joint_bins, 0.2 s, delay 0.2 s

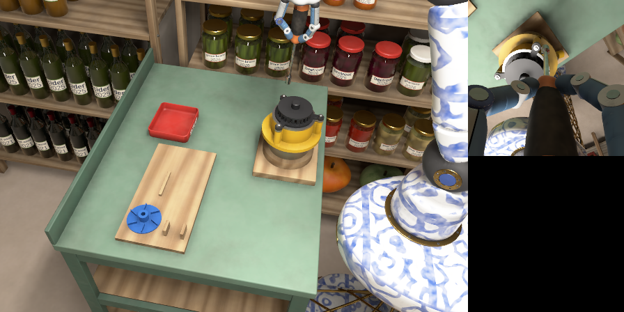R joints 23 17 -26 85 7 79 107, 388 -315 344, 0 -1 -100, -92 -39 1, 19, tips 0 -16 146, 17 9 146, -15 8 147. Torso joints 586. Base. Camera 386 595 879, 10 -67 -73, -98 -18 3

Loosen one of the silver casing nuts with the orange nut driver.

127 127 128 130 128 127 129 6 128 128 128 128 128 128 128 128 128 128 128 128 128
